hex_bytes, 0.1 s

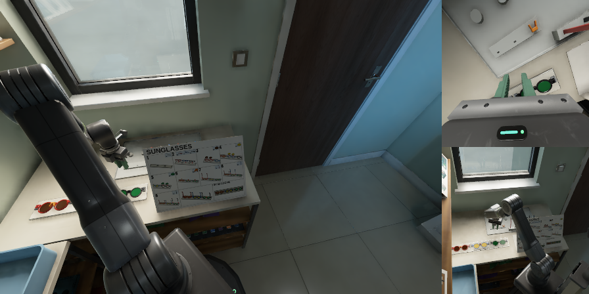R -481 682 545, 0 100 0, 97 0 -24, 26. Base. Head -46 45. Camera 777, 0 71 70, 100 0 0

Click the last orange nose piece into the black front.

8B682E8018017FFA3BBCF800800800800800
